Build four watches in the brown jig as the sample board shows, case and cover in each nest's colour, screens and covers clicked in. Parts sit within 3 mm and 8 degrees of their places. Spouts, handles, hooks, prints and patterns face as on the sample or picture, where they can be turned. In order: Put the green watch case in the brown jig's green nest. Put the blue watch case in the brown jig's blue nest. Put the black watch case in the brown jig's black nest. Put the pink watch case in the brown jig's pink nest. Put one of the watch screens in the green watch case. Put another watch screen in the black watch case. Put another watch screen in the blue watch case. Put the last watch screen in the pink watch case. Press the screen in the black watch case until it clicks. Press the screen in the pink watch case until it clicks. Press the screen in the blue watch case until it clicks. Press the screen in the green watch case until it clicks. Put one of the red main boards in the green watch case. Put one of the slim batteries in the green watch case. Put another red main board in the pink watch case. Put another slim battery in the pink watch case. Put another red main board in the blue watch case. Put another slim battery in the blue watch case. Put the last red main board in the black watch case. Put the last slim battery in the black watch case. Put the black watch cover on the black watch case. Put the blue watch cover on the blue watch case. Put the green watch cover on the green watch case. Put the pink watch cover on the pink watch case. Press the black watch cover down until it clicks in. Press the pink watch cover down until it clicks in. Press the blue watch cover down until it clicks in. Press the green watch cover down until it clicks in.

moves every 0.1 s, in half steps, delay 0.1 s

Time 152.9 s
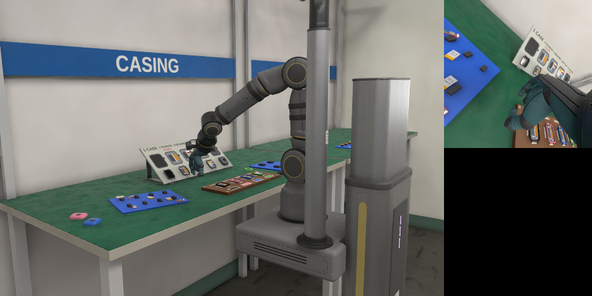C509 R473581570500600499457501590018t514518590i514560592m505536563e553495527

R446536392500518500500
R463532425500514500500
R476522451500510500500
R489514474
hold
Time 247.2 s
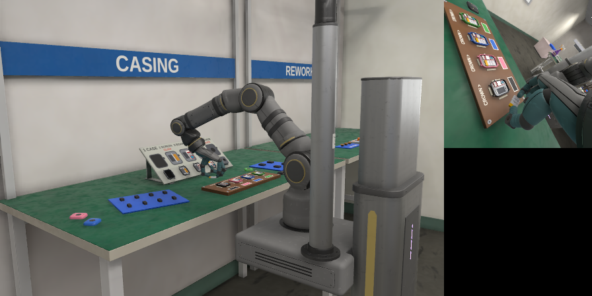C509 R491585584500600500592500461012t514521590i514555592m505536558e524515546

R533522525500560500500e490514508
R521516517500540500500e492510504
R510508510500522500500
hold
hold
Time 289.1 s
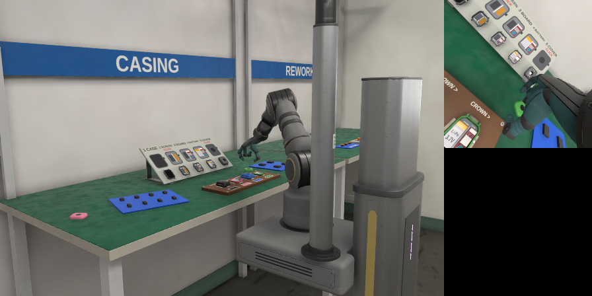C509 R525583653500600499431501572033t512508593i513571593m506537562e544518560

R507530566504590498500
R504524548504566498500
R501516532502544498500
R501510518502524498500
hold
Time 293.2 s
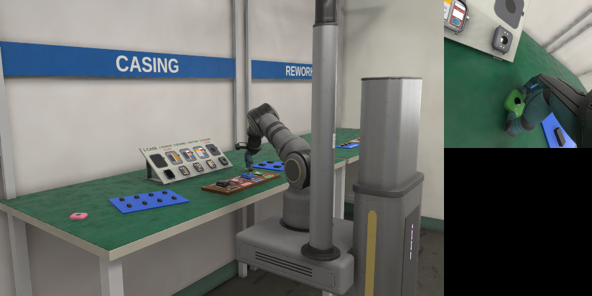C509 R526596667500600500489500599026t513512591i513567591m506537558e532531565

R502458490500494500500
R505444476500484500500
R512436449500468500500
R519440421500450500500
R524462391498430500500
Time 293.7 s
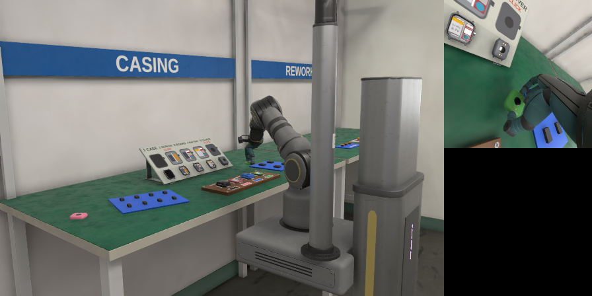C509 R528586660500600500475500597026t512512591i513567591m506537558e536521559

R525486369498418500500e573414433
R525508369498416500500e568434441
R521520381500424502500e554454456
R516522411500442502500
R512518439500460502500
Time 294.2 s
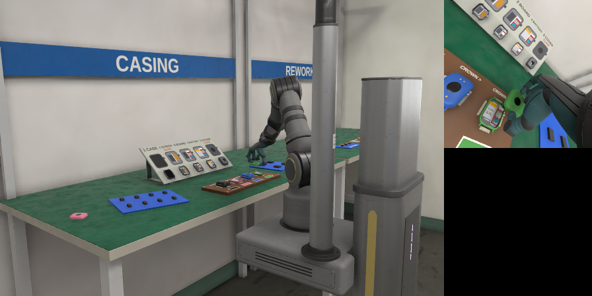C509 R532585638500600501433500574026t512512591i513567591m506537558e547508550

R507512468
R503506486498490500500
hold
hold
hold
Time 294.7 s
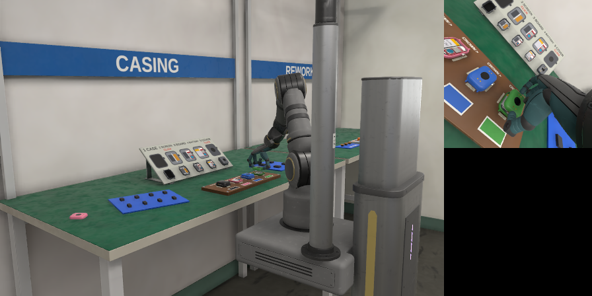C509 R534587632500600500423500564026t512512591i513567591m506537558e550506548

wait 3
R498506500
R498512502
R496518502
R498516502500502500500
R498512500
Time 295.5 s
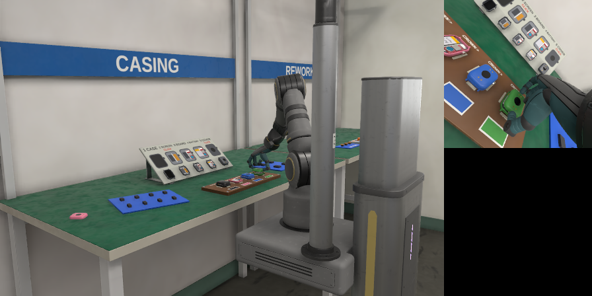C509 R533590633500600500423500564026t512512591i513567591m506537558e550507549

R500508500
hold
hold
hold
Rt501502500m500500499
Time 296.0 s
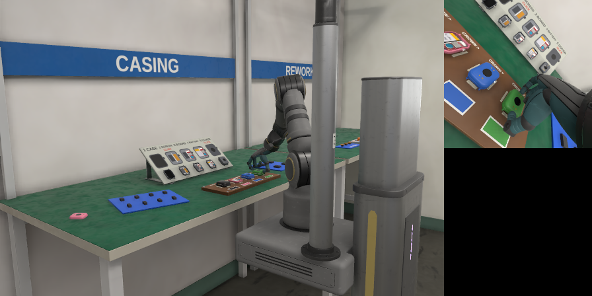C509 R533591633500600500424500565026t512512591i513567591m506537558e550507549

Rt500501500i500499500
Rt500499500i500501500m500500501
Rt499499500i500502500m500500501
Rt498498500i500502500
Rt500497501i500503501
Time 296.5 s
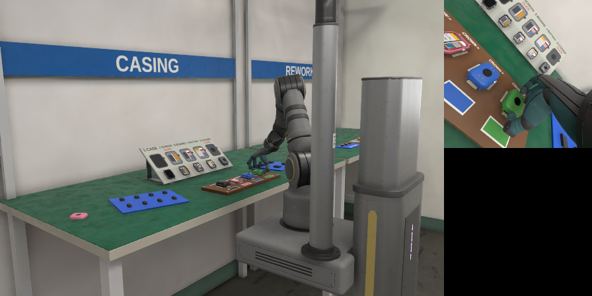C509 R533591633500600500424500565028t512511591i513568591m506537559e550507549

Rt500497501
Rt501498501m500500502
hold
Rm500500503
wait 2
R498494500t501499500i500501501
R498486498t500499500
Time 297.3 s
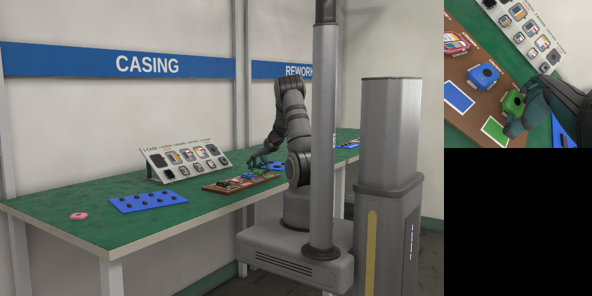C509 R533591633500600500424500565032t512508592i513571592m506537562e550507549

R492472494500498500500
R481462485
R461454470500494500500
R438452452500492500500
R413452435500488500500
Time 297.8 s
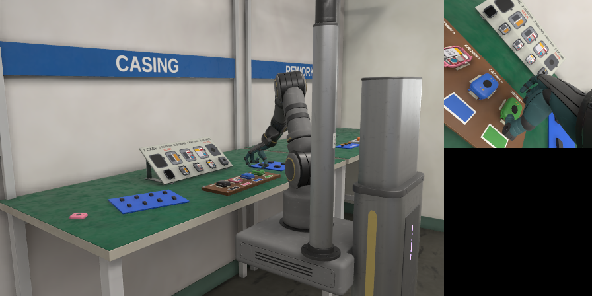C509 R528583628500600500422500563034t513507592i513572593m506537562e549504543

R395458418498486500500
R380470407498484500500
R374482401498484500500
R372492401500482500500
R372496399500482500500
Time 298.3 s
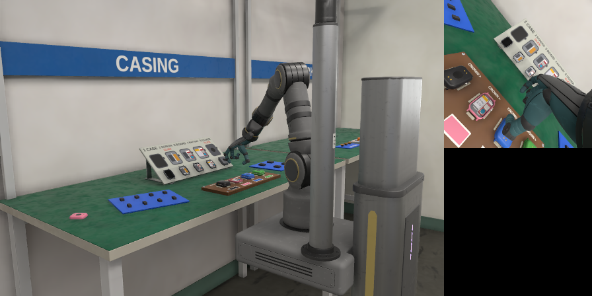C509 R508578612500600500417500556034t513507592i513572593m506537562e549499532

R372498399500482500500
R372500399500482500500
R372500399498484500500
R372500399498484500500
R370500399500484500500
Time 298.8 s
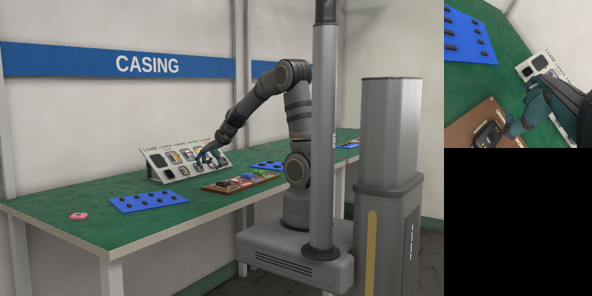C509 R482577591500600500411500545034t513507592i513572593m506537562e547497524

R370498399500482502500
R370500399500482502500
R372500399500482502500
R372500401500482500500
R372498399500482500500
